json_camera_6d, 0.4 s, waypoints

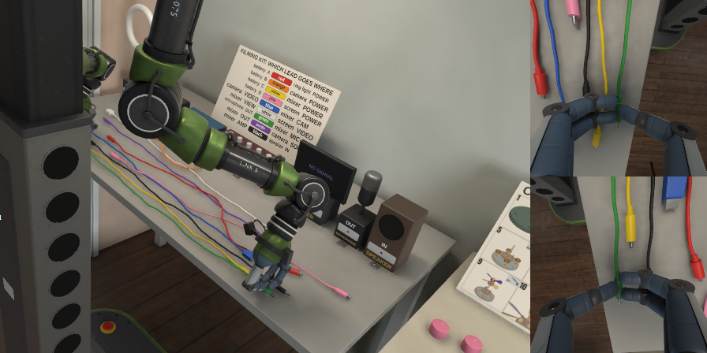R -5 239 1033, -18 84 51, 67 -27 69, 0, tips 0 -8 127, 12 9 131, -12 9 130. L -552 -106 1415, -18 85 50, -66 28 -70, 0, tips 0 8 128, 12 -10 132, -12 -9 131. Base. Camera 742, 18 -85 -50
{"right": {"position": [-0.005, 0.239, 1.033], "rotation": [-0.724, -0.460, 0.514, 0.667, -0.275, 0.693], "gripper": 0.000, "thumb": [0.000, -0.008, 0.127], "index": [0.012, 0.009, 0.131], "middle": [-0.012, 0.009, 0.130]}, "left": {"position": [-0.552, -0.106, 1.415], "rotation": [0.731, 0.453, -0.511, -0.660, 0.275, -0.699], "gripper": 0.000, "thumb": [0.000, 0.008, 0.128], "index": [0.012, -0.010, 0.132], "middle": [-0.012, -0.009, 0.131]}, "base": [0.000, 0.000, 0.000]}

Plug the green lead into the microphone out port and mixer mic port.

{"right": {"position": [-0.005, 0.239, 1.032], "rotation": [-0.724, -0.460, 0.514, 0.667, -0.275, 0.693], "gripper": 0.000, "thumb": [0.000, 0.004, 0.120], "index": [0.012, -0.006, 0.120], "middle": [-0.012, -0.005, 0.120]}, "left": {"position": [-0.552, -0.106, 1.415], "rotation": [0.731, 0.453, -0.511, -0.660, 0.275, -0.699], "gripper": 0.000, "thumb": [0.000, -0.002, 0.121], "index": [0.012, 0.001, 0.125], "middle": [-0.012, 0.002, 0.124]}, "base": [0.000, 0.000, 0.000]}
